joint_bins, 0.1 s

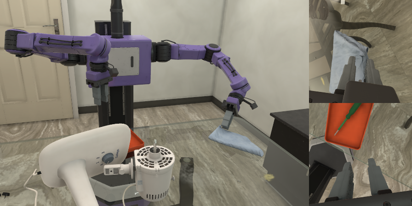R joints 117 42 78 109 75 109 -12, 453 -130 923, 0 0 -100, 66 -75 0, 29. L joints 96 89 69 97 -36 -54 -140, 520 410 780, 45 -54 -71, -45 54 -71, 20. Torso joints 608. Camera 1363 -193 1300, -88 27 -40, 28 96 3

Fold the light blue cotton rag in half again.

128 128 128 128 128 128 128 79 130 130 130 129 124 121 136 55 128
